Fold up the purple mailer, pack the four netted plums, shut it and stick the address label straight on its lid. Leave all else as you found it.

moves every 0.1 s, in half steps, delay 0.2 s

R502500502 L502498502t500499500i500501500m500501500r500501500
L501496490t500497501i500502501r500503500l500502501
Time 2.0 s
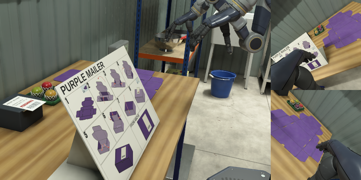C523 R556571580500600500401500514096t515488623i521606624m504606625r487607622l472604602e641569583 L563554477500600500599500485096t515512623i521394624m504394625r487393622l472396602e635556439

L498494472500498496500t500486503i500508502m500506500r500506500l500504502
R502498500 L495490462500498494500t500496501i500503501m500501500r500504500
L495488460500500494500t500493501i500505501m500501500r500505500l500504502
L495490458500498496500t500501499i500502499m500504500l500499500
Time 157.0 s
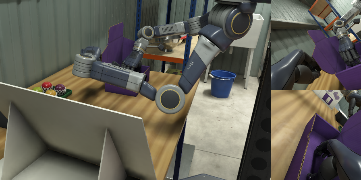C523 R502621569495600502452499413060t514509625i521583626m504584625r487585622l472587610e582563629 L464591529500571570500570429000t515456624i521446625m504450625r487449622l473447609e531591453

Rt502500500i500505500 L526502496500498500500
L553506492500494500500
Rt502501500i500505500 L562508492500492500500t501498499i500503499e568536496
L560508499500492500500
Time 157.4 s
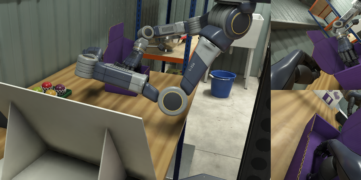C523 R502621569495600502452500413060t515509624i521583625m504584625r487585622l472587610e582562629 L468591528499571570501570429000t515457624i521446625m504450625r487449622l473447609e534592453

Ri500505500 L558508511500488500500
Rt503500500 L557508522500484500500
L549504536500482500500
Ri500505501 L537498548500480500500
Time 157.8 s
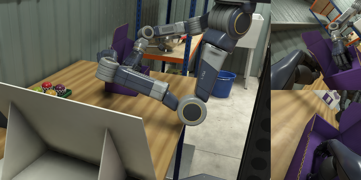C523 R502621570495600502452500413060t515509624i521584625m504584625r487585622l472587610e582562629 L481593529493571570507571429000t515457623i521447625m504450625r487449622l473447609e549600455

Rt503500501 L523496557500476500500
Ri500506501 L512494556500476500500t500498499
Ri500506500 L505496535500486500500
L501498513
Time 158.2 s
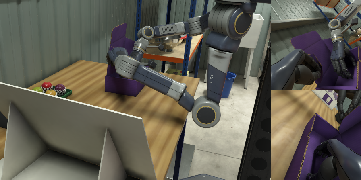C523 R502621570495600502452499413059t515509624i521584626m504584625r487585622l472587610e582563629 L487592539481571568519571432000t515457624i521448625m504450625r487449622l473447609e564604462

hold
hold
L524500475
L551498451495502498500
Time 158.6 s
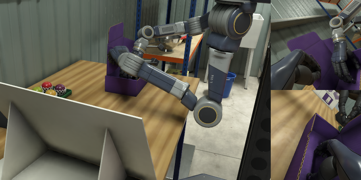C523 R502621570495600502452499413059t515510625i521584626m504584625r487585622l472587610e582562629 L487592542479571567521571432000t515457623i521447625m504451625r487449622l473447609e566605463

Ri499507500 L562492451483498496500
L559488459473494492500t501497500
Rt503499500 L546484460468490491500t501499500i499501500m500499500r500499500l500499500
Rt503498500 L530484458467490494500t500503500i499498500m500495500r500496500l500496500
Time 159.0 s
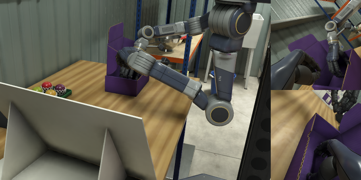C523 R502621570495600502452500413059t515510625i521584626m504584625r487585622l472587610e582562629 L496591535479575563522567429000t515457623i521447625m504451625r487449622l473447609e576605468

L511486459471492499500t500508501i500495500m500491501r500492500l500494500
L497488460477494501500t500505501i500497500m500494500r500495500
Ri499506499 L491488463479496502500t500508500i500493500m500493500r500493500l500493500
L491488463480496504500t500504500i500496500m500497500r500497500l500495500
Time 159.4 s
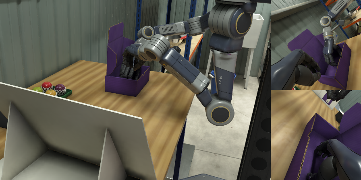C523 R502621570495600502452499412059t515510624i521584626m504584625r487585622l472587610e582563629 L503588524478588541531547417003t515462624i521444625m504444626r487443622l473442609e576605469

Rt503498500 L491488463480496504500t500507500i500493500m500493500r500494500l500493500
Ri500502500 L492488464480496504500t500504500i500497500m500496500r500497500l500496500
Ri500501500 L492490464481496506500t500506500i500494500m500494500r500494500l500494500e465494471
Ri500501501 L492490464483494505500t500503500i500497500m500497500r500497500l500497500
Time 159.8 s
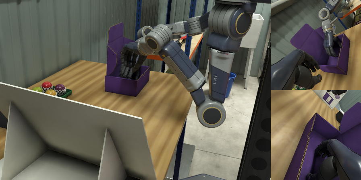C523 R502621569495600503452500412062t515509624i520588625m504584625r487585622l472587610e582562629 L501586515475593527533534412016t515469624i521438625m504438625r487437622l473435609e568605464

Ri501500501m500501501 L491490463482494503500t500506500i500494500m500494500r500494500l500494500
Ri501499501 L493490466482496503500
L496494480488498503500
Rt502499501i501498500m499502500
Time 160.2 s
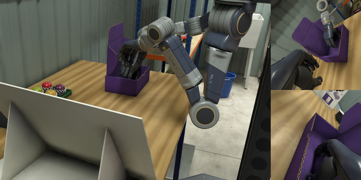C523 R502621570495600502452499413062t515509624i521588625m504584625r487585622l472587610e582563629 L499584507471595512535523409027t514474624i521432625m504432625r487432622l473429609e560603458

hold
Rt502500501i500497500
hold
Rt501503500m500499500 L500498500
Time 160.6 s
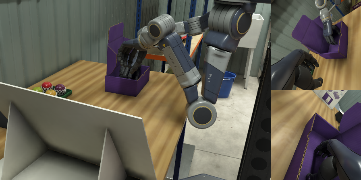C523 R502621569495600502451500413063t515508624i521587625m504585625r487585622l472587610e582562629 L499583505470595509536520409031t514476624i521430625m504430625r487430622l473427609e558603456

Rt500508500i500495501m500498500 Lt501501500i500498500
Rt500512499i500493500m501496499 Lt500509502i501489502m501495501r500505497l500502500
Lt500521502i502479502m501483502r501522485l502515495
Lt500529500i502470499m502471501r502528467l506531480
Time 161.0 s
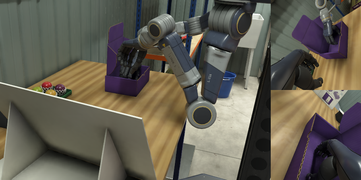C523 R502621569495600502451500413062t515509624i521588625m504584625r487585622l472587610e582562629 L499583505470595509536520409033t515477624i521429625m504430625r487430622l473427609e557602456

Rt501512499i500491500 Lt501527497m502471499r503523454l506530462
Li501486497m502481498r501507464l503516461
Lt500507498r501501480l501504475
Ll500499488
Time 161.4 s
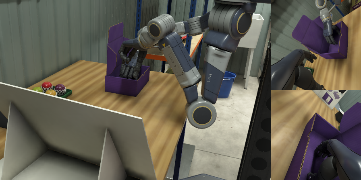C523 R502621570495600502451500413057t514512624i521586625m504581624r487585622l472587610e582562629 L499583505470595509536520409095t515508624i523398625m506399626r490461579l479461579e557602456

Lr500500498
R504504499t501505500e499494503 L483504505499500498500t500498501i500503501m500501500r500500498l500499497
R505478491t501501501i500495501m500501501r500499500e494480507 L451512511500500494500t500492502i500506502m500504500r500500497l500500497
R509448485502510499500t500495501i501497500r500498500l499501499e499470513 L429516516501500493500t500496501i500504501r500500499l500500499
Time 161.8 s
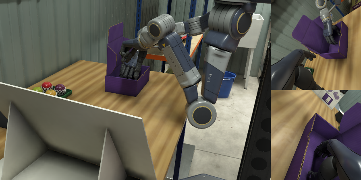C523 R502621569495600502451499413053t515516623i520586625m504581624r487585622l472587610e582563629 L498583505470595509536520409096t515512623i524394624m507394625r490460567l479461561e557602456

R514422488500524500500t500493501i501501500l500498500e509458522 L424516515501498493500t500494501m500501500
R523416493500532500500t500497500i501500500m500498500r500497500 L426516515501498493500t500485502i500506501m500505500r500499498l500500499
R527418498500536500500i500499500r500497500l500497500 L424514515501498493500t500499500i500499499m500504500r500500501l501500500
R539430512500534500500t500502500m500499500r500496500l500495500 L422516516502498495500t500500499i501496498m500505500r500500501
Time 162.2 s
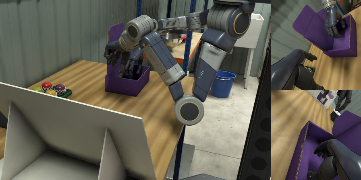C523 R504609567496600503441500419053t515513624i521581625m504582625r487583622l472586609e583556632 L483587508476597509537518409090t515505625i523403627m507397625r490460566l479461559e547599453

R560448536500528500500t500509499i500495499m500498499e566470529 L422518516502498495500m500504500l500500501
R573460557501520502500t500502500i500499500m500499500r500499500l500499500e594478529 L424516515503498492500t500499499i501501498m500505500
R571466568502510506500t500498500e606484522 L424514515501498493500t500497500i500499499m500502500
R552470570504500509500t500493500i500504500m500503500r500503500l500503500 L424516515502498495500t500485501i499500500m500507500r500500498l500500498
